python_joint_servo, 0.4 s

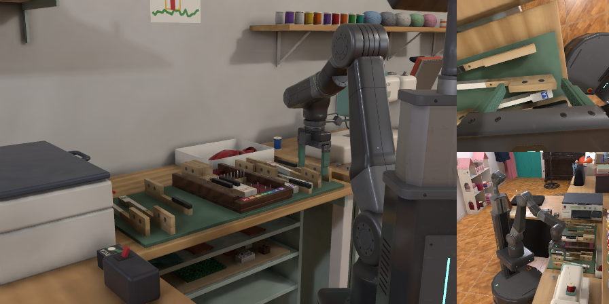R joints -17 29 79 0 72 79, 549 82 66, 0 0 -100, -88 -47 0, 103. Torso joints 226. Base. Camera -905 351 469, 97 0 -24, 0 -100 0
arm.servo_j([-0.296, 0.503, 1.378, 0.005, 1.261, 1.371])
arm.gripper.move(0.103)
torso.move(0.226)
base.move(0.000, 0.000, 0.000)

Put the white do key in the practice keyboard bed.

arm.servo_j([-0.295, 0.522, 1.404, 0.005, 1.215, 1.369])
